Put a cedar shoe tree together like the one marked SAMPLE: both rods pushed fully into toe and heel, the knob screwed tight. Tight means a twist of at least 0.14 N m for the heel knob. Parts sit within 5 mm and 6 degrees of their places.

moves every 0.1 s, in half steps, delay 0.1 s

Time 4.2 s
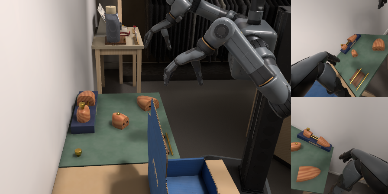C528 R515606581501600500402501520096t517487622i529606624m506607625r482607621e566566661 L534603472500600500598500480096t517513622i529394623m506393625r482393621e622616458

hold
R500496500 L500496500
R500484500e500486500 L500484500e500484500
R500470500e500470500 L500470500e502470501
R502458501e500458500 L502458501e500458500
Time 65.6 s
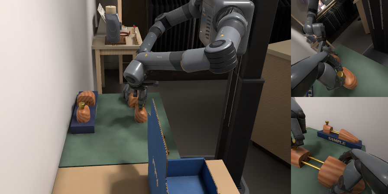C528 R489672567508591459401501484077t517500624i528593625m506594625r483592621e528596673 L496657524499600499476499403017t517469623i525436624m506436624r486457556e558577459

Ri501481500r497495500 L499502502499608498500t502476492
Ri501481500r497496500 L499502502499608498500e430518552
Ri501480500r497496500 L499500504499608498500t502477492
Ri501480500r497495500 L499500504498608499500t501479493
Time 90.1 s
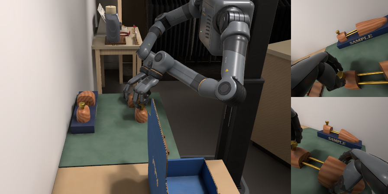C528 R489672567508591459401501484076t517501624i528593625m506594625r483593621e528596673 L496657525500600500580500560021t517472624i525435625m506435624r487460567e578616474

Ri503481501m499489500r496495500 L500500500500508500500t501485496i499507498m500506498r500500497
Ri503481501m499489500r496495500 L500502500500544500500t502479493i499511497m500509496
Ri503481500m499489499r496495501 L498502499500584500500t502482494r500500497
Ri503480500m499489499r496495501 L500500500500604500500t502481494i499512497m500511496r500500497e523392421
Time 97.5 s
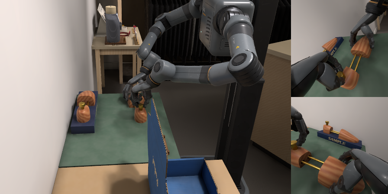C528 R489672567508591459401501484076t517501624i528593625m506594625r483593621e528596673 L496657525501600499589499454016t516470623i525438624m506437624r487459559e579582455

Ri503481500m499489499r495495501 L498500499502564501500m500515493r500499499
Ri503481501m499489500r495495501 L498502499501558498500
Ri503481501m499489500r495495501 L498502499501558498500
Ri503481501m499489500r495496500 L500502500502558499500
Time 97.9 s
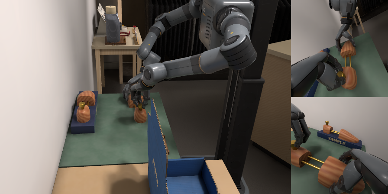C528 R489672567508591459401501484076t517501624i528593625m506594624r483593621e528596673 L496657525500600499556499417016t519470623i525438624m506438624r487458557e570570454

Ri503480500m499489499r495496500 L502502501502558499500
Ri503480500m499489499r495496500 L501500502501542498500t499470487i499517494r500499499
Ri503480500m499489499r495495500 L501500502501520498500
Ri503481500m499489499r495495500 Lt497470488m500513494
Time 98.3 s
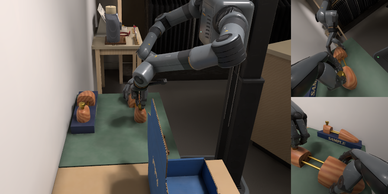C528 R489672567508591459401501484076t517501624i528593625m506594625r483593621e528596673 L496657524500600500522500402015t521470623i525437625m506439624r486458557e564570456

Ri503481500m499489499r495495500 L501500502500502500500
Ri503481500m499489499r495495501
Ri503481501m499489500r495495501 L501502502t498474490i499516494m500512494
Ri503481501m499489500r495495501 Lt497487496i499507498m500505498
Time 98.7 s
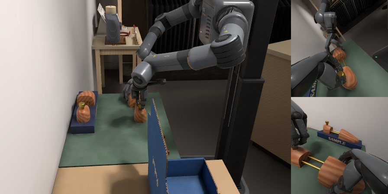C528 R489672567508591459401501484076t517501624i528593625m506594624r483592621e528596673 L496657524500600500520500402015t521469623i525437625m506439624r486457556e564571456

Ri503481501m499489500r495496500 Lt500500499i500499500m500499500
Ri503481500m499489499r495496500 L501500502500494500500t500501500i500499500
Ri503481500m499489499r495496500 L501500502500482500500t500501500i500498500m500498500
Ri503481500m499489499r495495500 L500502500500462500500t500501500i500498500m500498500
Ri503481500m499489499r495495500 L500502500500442500500t500502500i500496500m500496500e532492491
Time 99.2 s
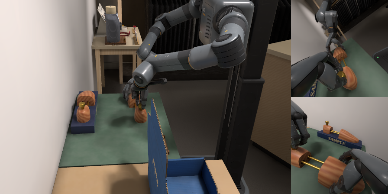C528 R489672567508591459401501484076t517501624i528593625m506594625r483593621e528596673 L496657525500600500526500404020t522473623i525435625m506437624r486457556e565570456

Ri503481500m499489499r495495500 L501500502500436500500t497505500i500495500m500494500r500502504e547520491
Ri503481500m499489499r495495501 L501496502501458502500t496504500r500503506
Ri503481500m499489499r495495501 L500498500501482502500i500498500r500502507
Ri503481501m499489500r495495500 Lt498500500r500500506
